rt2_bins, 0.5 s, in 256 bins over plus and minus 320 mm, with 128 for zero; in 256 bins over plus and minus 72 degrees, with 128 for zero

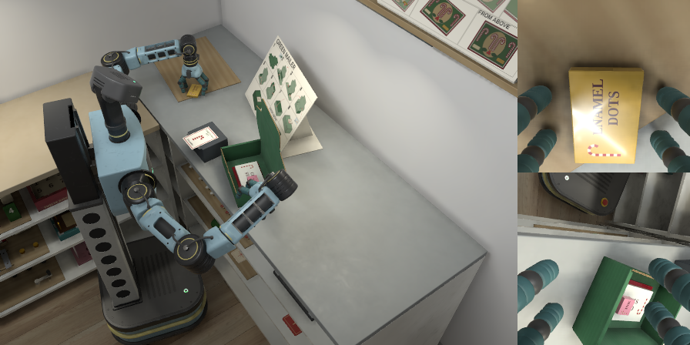R 394 -318 163, -27 51 -82, -39 72 57, 63, tips 18 -39 131, 19 40 131, -19 40 131, -19 -40 131. L 388 489 20, 0 0 -100, 86 -51 0, 73, tips 19 45 131, 19 -45 131, -19 -45 131, -19 45 131. Base. Camera 124 -1299 1394, 20 65 -73, 95 -31 -2

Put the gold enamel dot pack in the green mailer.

0 128 128 128 128 128 128 111 128 128 128 128 128 128 128 128 128 128 128 128 128 128 128 128 128 128 131 128 124 128 128 132 128 128 132 128 128 124 128 128 128 128
